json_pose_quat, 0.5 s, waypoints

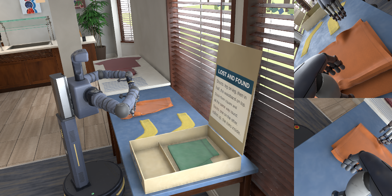R 323 -262 77, -6 -17 -98, 17 97 -18, 59, tips 15 11 125, 21 85 126, 4 86 126, -12 86 122, -27 87 109. L 500 27 64, 0 0 -100, 22 98 0, 62, tips 15 -9 125, 21 -86 125, 4 -86 125, -13 -86 121, -27 -88 109. Base. Camera -498 -1887 938, 48 79 -38, 84 -54 -9
{"right": {"position": [0.323, -0.262, 0.077], "rotation": [0.025, -0.087, -0.992, 0.089], "gripper": 0.059, "thumb": [0.015, 0.011, 0.125], "index": [0.021, 0.085, 0.126], "middle": [0.004, 0.086, 0.126], "ring": [-0.012, 0.086, 0.122], "little": [-0.027, 0.087, 0.109]}, "left": {"position": [0.500, 0.027, 0.064], "rotation": [0.000, -0.109, -0.994, 0.001], "gripper": 0.062, "thumb": [0.015, -0.009, 0.125], "index": [0.021, -0.086, 0.125], "middle": [0.004, -0.086, 0.125], "ring": [-0.013, -0.086, 0.121], "little": [-0.027, -0.088, 0.109]}, "base": [0.000, 0.000, 0.000]}

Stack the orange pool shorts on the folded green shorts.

{"right": {"position": [0.404, -0.266, 0.096], "rotation": [0.006, -0.376, -0.926, 0.030], "gripper": 0.062, "thumb": [0.015, 0.008, 0.125], "index": [0.021, 0.085, 0.125], "middle": [0.004, 0.085, 0.126], "little": [-0.027, 0.088, 0.110]}, "left": {"position": [0.540, 0.024, 0.094], "rotation": [-0.002, 0.110, -0.994, -0.002], "index": [0.021, -0.085, 0.125]}}
